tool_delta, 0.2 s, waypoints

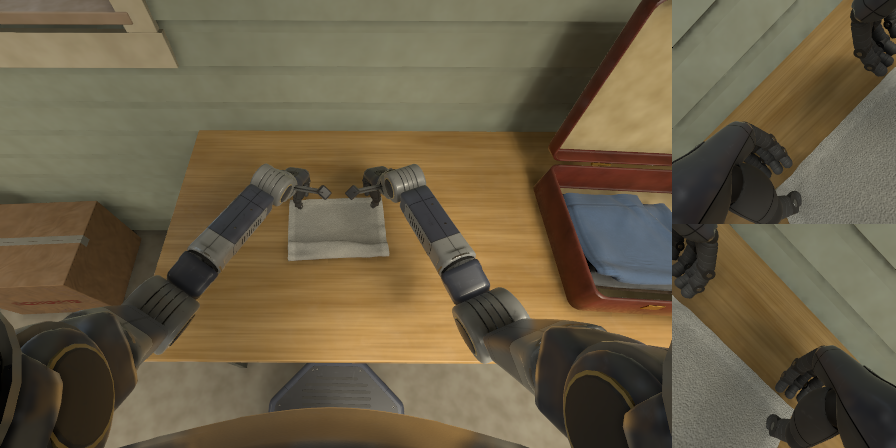R 98 719 495, -1 100 0, -23 0 97, 27, tips 15 26 125, 21 68 126, 4 68 126, -12 69 121, -28 71 109. L -94 716 490, 0 100 0, -18 0 -98, 28, tips 15 -25 124, 21 -68 126, 4 -69 126, -12 -69 121, -28 -71 110. Base. Head 1 60. Camera 1560, 0 87 50, 100 0 0

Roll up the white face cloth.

R503494494500500499504t500497500i500502500m500503500r500502500l500502500 L502507494501500501504t500503500i500498500m500498500r500498500l500498500 E500499
